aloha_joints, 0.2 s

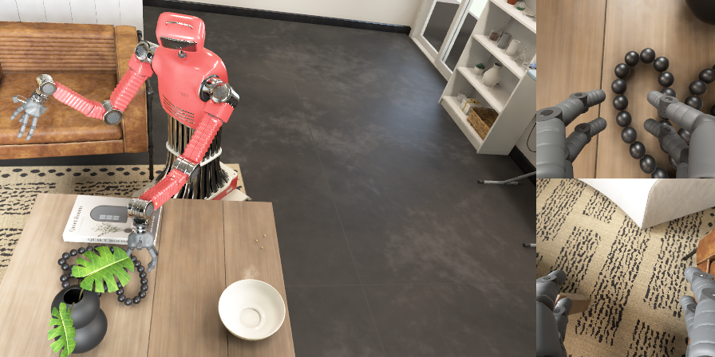R joints 45 9 17 103 0 -98 89, 660 -440 225, 55 -19 -81, -33 -95 0, 126, tips 18 -74 147, 18 74 147, -18 74 147, -18 -74 147. L joints 59 5 16 62 -19 -83 117, 729 441 98, 28 29 -91, 71 -71 0, 45, tips 18 31 146, 18 -30 146, -18 -30 146, -18 30 146. Torso joints 196. Camera 1363 1269 1488, -66 -38 -65, -60 78 16
[1.021, 0.086, 0.281, 1.082, -0.327, -1.444, 2.048, 0.36, 0.018, 0.031, 0.146, 0.018, -0.030, 0.146, -0.018, -0.030, 0.146, -0.018, 0.030, 0.146, 0.786, 0.160, 0.296, 1.803, -0.006, -1.703, 1.560, 1.00, 0.018, -0.074, 0.147, 0.018, 0.074, 0.147, -0.018, 0.074, 0.147, -0.018, -0.074, 0.147, 0.196]

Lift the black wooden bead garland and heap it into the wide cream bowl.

[1.005, 0.100, 0.298, 1.020, -0.306, -1.362, 2.044, 0.35, 0.018, 0.031, 0.147, 0.018, -0.031, 0.146, -0.018, -0.031, 0.146, -0.018, 0.031, 0.146, 0.785, 0.160, 0.296, 1.803, -0.006, -1.703, 1.561, 1.00, 0.018, -0.074, 0.147, 0.018, 0.074, 0.147, -0.018, 0.074, 0.147, -0.018, -0.074, 0.147, 0.196]
